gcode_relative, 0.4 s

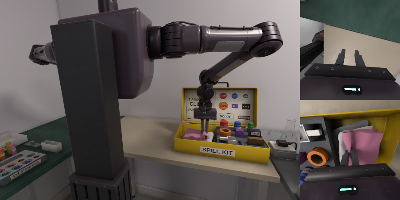R 330 -347 87, 0 0 -100, 6 100 0, 9. L 349 290 133, 0 1 -100, 100 6 0, 30. Base. Camera -511 -298 450, 94 27 -22, 27 -96 -5

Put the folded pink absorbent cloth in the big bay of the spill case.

T1 G91 G1 X-1.5 Y-4.8 Z-1.5 A0.2 B-0.4 C0.2 S35.6
